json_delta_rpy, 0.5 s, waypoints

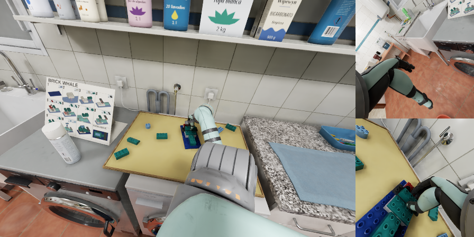R 206 -665 912, 2 -1 -100, 57 -82 2, 11, tips 13 27 104, 20 51 105, 6 50 105. L 541 148 1095, 0 0 -100, -100 0 0, 81, tips 13 10 103, 18 -89 104, 3 -90 105. Base. Head -66 36. Camera 69 -81 1431, 28 -74 -61, -91 -41 7

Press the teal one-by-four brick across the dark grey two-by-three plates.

{"right": {"position": {"x": -1.5, "y": -1.0, "z": -1.6}, "grip": 0.00, "thumb": {"thumb_x": 1.4, "thumb_y": 11.9, "thumb_z": -3.8}, "index": {"index_x": -0.7, "index_y": -5.2, "index_z": -1.5}, "middle": {"middle_x": -1.0, "middle_y": -5.9, "middle_z": -2.5}}, "left": {"position": {"x": -0.2, "y": 0.4, "z": 0.0}}}
